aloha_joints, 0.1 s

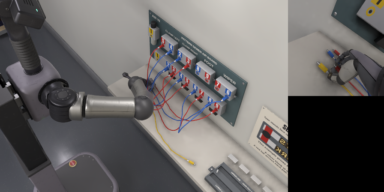R joints 79 37 65 98 28 41 -73, 526 -25 0, 1 31 -95, 100 -5 0, 10, tips 15 24 90, 14 55 92, 6 37 63, -9 34 56. Torso joints 776. Base. Camera -103 -914 1269, 36 52 -77, 80 -60 -4
[1.381, 0.651, 1.141, 1.718, 0.495, 0.714, -1.281, 0.12, 0.015, 0.024, 0.090, 0.014, 0.055, 0.092, 0.006, 0.037, 0.063, -0.009, 0.034, 0.056, 0.776, 0.000, 0.000, 0.000]

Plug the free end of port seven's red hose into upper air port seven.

[1.384, 0.701, 1.133, 1.739, 0.488, 0.691, -1.296, 0.12, 0.015, 0.024, 0.091, 0.014, 0.056, 0.092, 0.006, 0.037, 0.063, -0.009, 0.034, 0.056, 0.776, 0.000, 0.000, 0.000]
